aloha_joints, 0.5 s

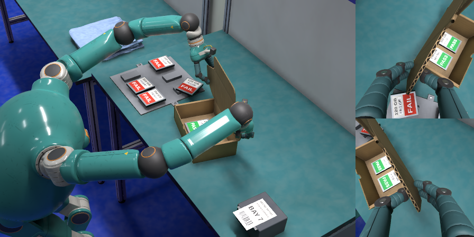R joints 133 62 -86 51 128 -82 46, 688 -197 144, 22 50 -84, 90 -43 -2, 4, tips 0 -10 145, 12 6 147, -12 15 147. L joints 126 56 -64 65 -76 85 -106, 666 110 141, 26 -40 -88, -84 -55 0, 5, tips 0 8 145, 12 -10 147, -12 -20 146. Torso joints 368. Base. Camera 189 -1343 1327, 18 72 -67, 97 -22 2
[2.198, 0.973, -1.123, 1.130, -1.320, 1.485, -1.845, 0.04, 0.000, 0.008, 0.145, 0.012, -0.010, 0.147, -0.012, -0.020, 0.146, 2.314, 1.079, -1.493, 0.885, 2.236, -1.425, 0.799, 0.03, 0.000, -0.010, 0.145, 0.012, 0.006, 0.147, -0.012, 0.015, 0.147, 0.368, 0.000, 0.000, 0.000]

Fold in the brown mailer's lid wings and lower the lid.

[2.212, 1.005, -1.148, 1.254, -1.374, 1.446, -1.605, 0.00, 0.000, -0.012, 0.134, 0.012, 0.010, 0.138, -0.012, -0.002, 0.140, 2.345, 1.172, -1.523, 1.113, 2.166, -1.294, 1.054, 0.00, 0.000, 0.009, 0.136, 0.012, -0.006, 0.140, -0.012, -0.002, 0.141, 0.368, 0.000, 0.000, 0.000]
